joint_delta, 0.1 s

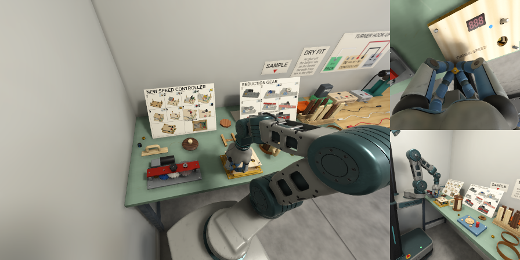R joints 80 -76 -18 148 0 50 165, 284 -176 79, 0 0 -100, -98 -20 0, 14, tips 0 -17 157, 17 0 157, 0 17 158, -16 0 158. Torso joints 575. Base. Camera 15 133 699, 65 -26 -71, -37 -93 0

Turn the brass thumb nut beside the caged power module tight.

R500499499501502500499502t500498500i502500500m500502500r498500500 B500500500
